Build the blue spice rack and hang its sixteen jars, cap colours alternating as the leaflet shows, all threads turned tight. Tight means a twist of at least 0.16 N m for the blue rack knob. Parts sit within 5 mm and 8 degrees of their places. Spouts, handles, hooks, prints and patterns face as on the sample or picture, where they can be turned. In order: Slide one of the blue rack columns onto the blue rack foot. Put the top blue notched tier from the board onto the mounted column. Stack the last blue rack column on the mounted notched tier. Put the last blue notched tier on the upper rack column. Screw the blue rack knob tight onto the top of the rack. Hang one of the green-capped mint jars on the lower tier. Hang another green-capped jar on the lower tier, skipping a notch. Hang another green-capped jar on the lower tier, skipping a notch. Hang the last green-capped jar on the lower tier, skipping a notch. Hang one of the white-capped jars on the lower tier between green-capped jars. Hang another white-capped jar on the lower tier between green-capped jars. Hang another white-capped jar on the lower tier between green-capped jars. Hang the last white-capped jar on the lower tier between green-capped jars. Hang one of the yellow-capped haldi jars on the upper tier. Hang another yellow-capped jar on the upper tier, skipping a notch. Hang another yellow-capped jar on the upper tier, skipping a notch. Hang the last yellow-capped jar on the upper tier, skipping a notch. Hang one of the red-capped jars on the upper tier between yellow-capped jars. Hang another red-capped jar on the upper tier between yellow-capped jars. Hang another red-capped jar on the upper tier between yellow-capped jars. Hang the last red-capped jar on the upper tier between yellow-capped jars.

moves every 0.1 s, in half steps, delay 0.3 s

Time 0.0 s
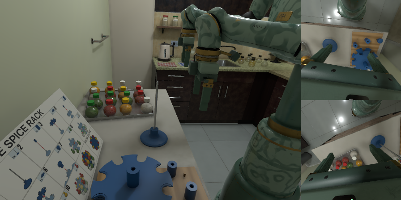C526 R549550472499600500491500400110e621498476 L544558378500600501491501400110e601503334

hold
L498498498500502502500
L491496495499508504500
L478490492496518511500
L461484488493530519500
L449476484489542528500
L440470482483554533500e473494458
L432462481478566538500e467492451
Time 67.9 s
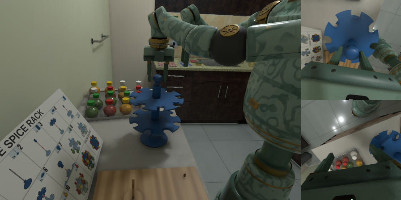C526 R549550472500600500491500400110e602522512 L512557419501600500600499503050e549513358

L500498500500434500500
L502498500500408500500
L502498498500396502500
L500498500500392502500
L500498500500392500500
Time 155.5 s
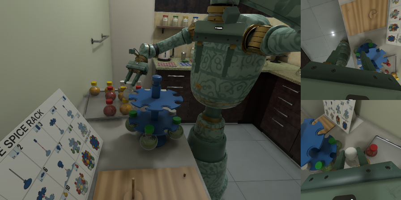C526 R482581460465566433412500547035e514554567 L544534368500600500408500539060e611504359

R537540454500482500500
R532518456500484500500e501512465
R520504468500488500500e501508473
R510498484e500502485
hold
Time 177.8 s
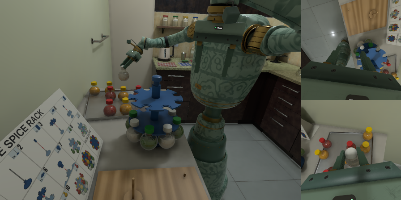C526 R464572527437566458444500583035e537544609 L544534368500600500408500539060e611504359

R535498395498474500500e465544433
R537498396500474500500e468540430
R537500396500474500500e469532428
R537498396500474500500e469524426
R536502398500474500500e472522425
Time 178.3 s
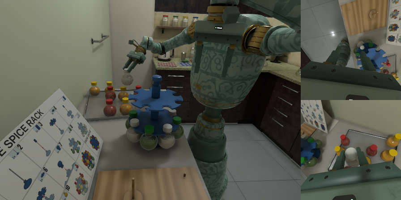C526 R473571499449566444426500568035e527555592 L543534368500600500408500539060e611504359

R536512400498474501500e479524427
R534528406498476500500e491526430
R529550417500480500500e503532439
R526568430500482500500e513534450
R522584446498486500500
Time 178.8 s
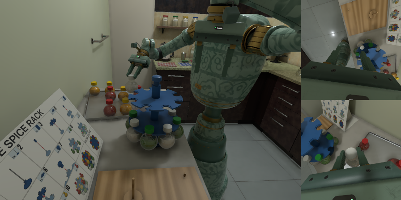C526 R482573472464566434412500548035e520562572 L543534368500600500408500539060e611504359

R517584457498490500500
R523568456500490500500
R529542452500488500500
R525520457500490500500
R520506470500492500500
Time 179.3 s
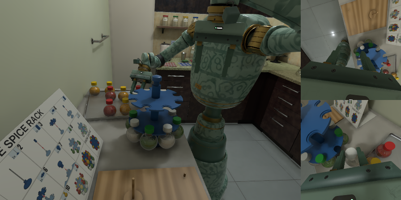C526 R488592455474566429406500535035e524570560 L543534368500600500408500539060e611504359

R512500486
hold
R500498500
hold
hold
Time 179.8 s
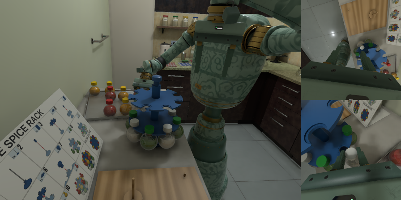C526 R493596446479566428404500529035e525571555 L543534368500600500408500539060e611504359

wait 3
R506498491
R511496482e507508481
R515496473
R518498470
R519500472
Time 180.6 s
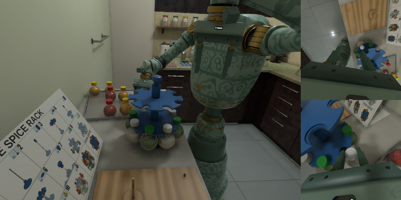C526 R494596445479566428404500529035e525571553 L543534368500600500408500539060e611504359

R516500477
R510506486
R503510495
R502508500
hold
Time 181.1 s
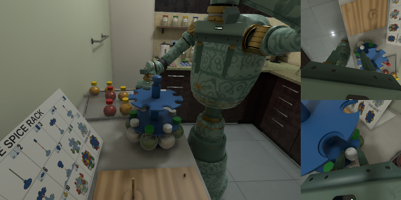C526 R498596438479566428404500529035e526572547 L543534368500600500408500539060e611504359

hold
hold
hold
R500500500500500500521
hold
hold
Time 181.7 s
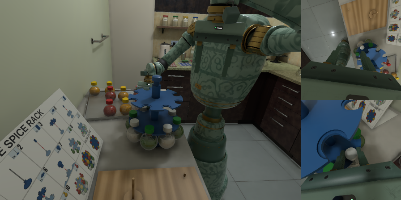C526 R498598438478566428404500529035e527573547 L543534368500600500408500539060e611504359

hold
R502492507
R504482516
R503472530500502500500
R499464545500504500500
R481470557500510500500e498496547
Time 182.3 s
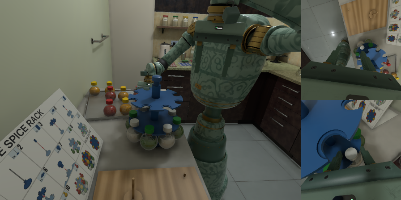C526 R498597438478566428404500529056e526572548 L543534368500600500408500539060e611504359

R455488565500518500500e504500549
R435506570500524500500e506500549
R423512575500528500500e506498549
R423514575500528500500
R427512570500526500500
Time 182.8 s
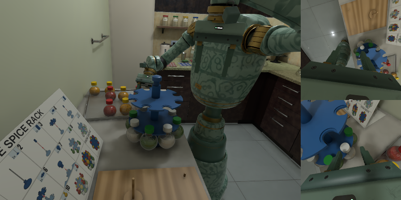C526 R492591452471566430408500538056e526571560 L544534368500600500408500539060e611504359

R440510557500522500500
R461506540500516500500
R478502523
R492500508500504500500
hold
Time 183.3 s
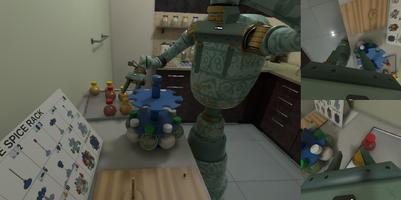C526 R475594469458566438418500557056e527570568 L543534368500600500408500539060e611504359

R502500500
hold
hold
hold
R500518500
R500536500
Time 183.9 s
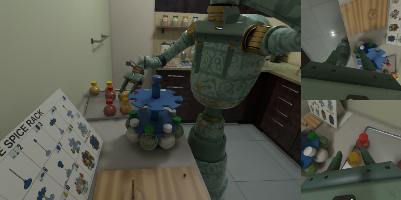C526 R472595472455566440420501560056e527570570 L543534368500600500408500539060e611504359

R500542502e517518496
R500540502e516516496
R502526500
R502512500
hold
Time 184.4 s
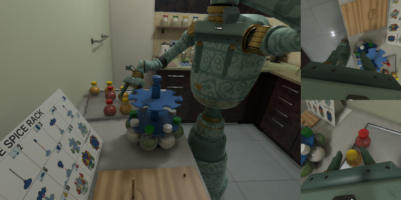C526 R472602472455566440420501560056e529572569 L543534368500600500408500539060e611504359

hold
R500500502500500502460
R500500500500500502460
R500500500500500500460
R500498500500500500490
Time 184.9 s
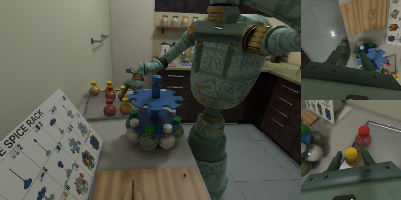C526 R472604472455565439420500560054e530573569 L543534368500600500408500539060e611504359

R500498502500500500490
R501498502500500500490
R502498500
hold
hold
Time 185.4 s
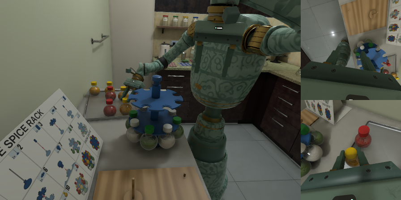C526 R472605472455565439420500560035e530573569 L543534368500600500408500539060e611504359

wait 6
R500482500
R502466499500498500500
R513446491500492500500
R526432478500488500500
R543426459500482500500
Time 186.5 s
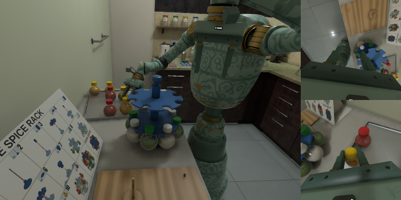C526 R472601472455565439420500560035e529572569 L543534368500600500408500539060e611504359

R557428444500478500500e477486469
R565430438500474500500e475486459
R565430438500474500500e474482456
R562434443500476500500
R556440448500478500500
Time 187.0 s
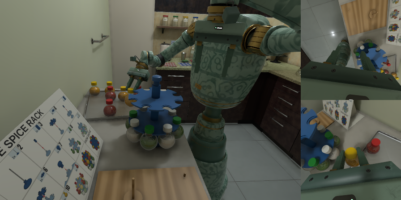C526 R484583461466566433411500545035e523567564 L543534368500600500408500539060e611504359

R543456461500484500500
R527470476500490500500
R513486489498494500500
hold
hold
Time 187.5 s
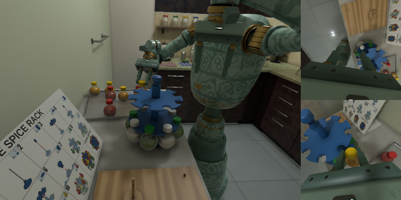C526 R497570449477566428405500530035e517562554 L543534368500600500408500539060e611504359

hold
R502498500
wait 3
R506500491
R511500482
R515500473
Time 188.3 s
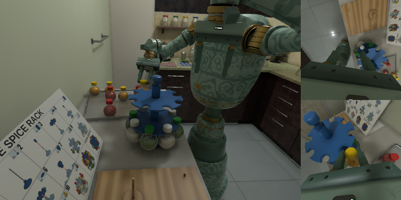C526 R497569448478565428404500529035e517562554 L543534368500600500408500539060e611504359

R516498469
R514498470
R512500476
R508506485
R503510497
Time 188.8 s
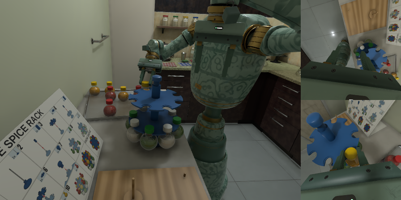C526 R500569442479566428404500529035e517562547 L543534368500600500408500539060e611504359

R511506505e510512501
R525502508
R543498509
R558498506
R566498498
